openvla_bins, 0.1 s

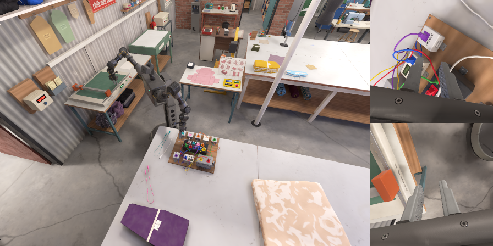R -955 -545 2235, 1 67 74, 96 20 -19, 27. L -50 140 1624, -20 96 20, -7 -22 97, 27. Base. Camera 2391, -1 -66 -75

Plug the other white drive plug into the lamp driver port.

128 128 128 128 128 128 62 117 132 125 120 154 135 64 128 128 128
